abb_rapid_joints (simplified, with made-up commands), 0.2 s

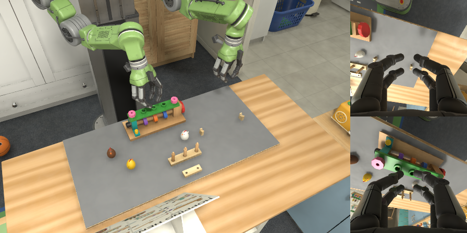R joints -27 -30 70 73 42 -122 -46, 449 -13 143, 23 11 -97, -41 91 1, 19, tips 18 -18 147, 18 18 147, -18 18 146, -18 -18 147. L joints 14 -23 96 34 51 -136 -39, 478 294 183, 0 0 -100, -24 97 0, 20, tips 18 18 146, 18 -18 147, -18 -18 146, -18 18 147. Torso joints 763. Base. Camera 1131 -249 869, -59 30 -75, 43 90 2
T_ROB_R: MoveAbsJ [-26.8,-29.9,69.9,73.5,41.7,-121.9,-45.7], v10, fine, tool0;
T_ROB_R: g_MoveTo 19.5;
T_ROB_R: Set_thumb [18.0,-17.6,147.0];
T_ROB_R: Set_index [18.4,17.9,146.7];
T_ROB_R: Set_middle [-18.4,18.2,146.4];
T_ROB_R: Set_ring [-18.4,-18.0,146.6];
T_ROB_L: MoveAbsJ [13.5,-23.3,96.4,34.0,50.9,-136.1,-38.6], v10, fine, tool0;
T_ROB_L: g_MoveTo 19.6;
T_ROB_L: Set_thumb [18.4,17.9,146.4];
T_ROB_L: Set_index [18.4,-17.7,146.6];
T_ROB_L: Set_middle [-18.4,-17.7,146.4];
T_ROB_L: Set_ring [-18.4,17.9,146.6];
Set_torso [763.3];
Set_base [0.0,0.0,0.0];

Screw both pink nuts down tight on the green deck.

T_ROB_R: MoveAbsJ [-22.8,-28.1,70.0,71.6,48.6,-126.9,-60.2], v80, fine, tool0;
T_ROB_R: g_MoveTo 19.3;
T_ROB_R: Set_thumb [18.0,-17.8,147.0];
T_ROB_R: Set_index [18.4,17.6,146.9];
T_ROB_R: Set_middle [-18.4,18.5,146.5];
T_ROB_R: Set_ring [-18.4,-17.7,146.8];
T_ROB_L: MoveAbsJ [11.2,-25.0,96.6,35.1,51.1,-135.8,-21.9], v100, fine, tool0;
T_ROB_L: g_MoveTo 20.1;
T_ROB_L: Set_thumb [18.4,18.1,146.4];
T_ROB_L: Set_index [18.4,-18.0,146.7];
T_ROB_L: Set_middle [-18.4,-18.0,146.5];
